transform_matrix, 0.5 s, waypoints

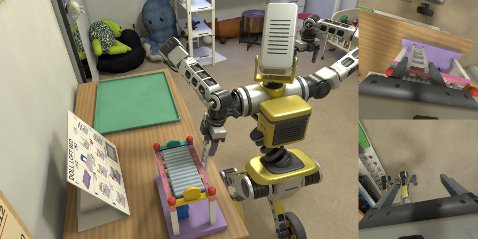R 320 -338 221, 0 0 -100, 0 -100 0, 110. L -124 329 204, 7 17 -98, -100 0 -7, 53. Base. Camera -860 567 913, 79 -15 -60, -24 -97 -8
right matrix: 1.000 -0.001 0.000 0.320 -0.001 -1.000 0.000 -0.338 0.000 0.000 -1.000 0.221; gripper: 0.110
left matrix: 0.012 -0.998 0.068 -0.124 -0.985 0.000 0.173 0.329 -0.173 -0.070 -0.983 0.204; gripper: 0.053
base: 0.000 0.000 0.000

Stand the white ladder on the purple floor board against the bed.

right matrix: 1.000 -0.001 0.000 0.320 -0.001 -1.000 0.000 -0.338 0.000 0.000 -1.000 0.220
left matrix: 0.011 -0.998 0.065 -0.127 -0.986 -0.001 0.166 0.327 -0.166 -0.066 -0.984 0.197; gripper: 0.044
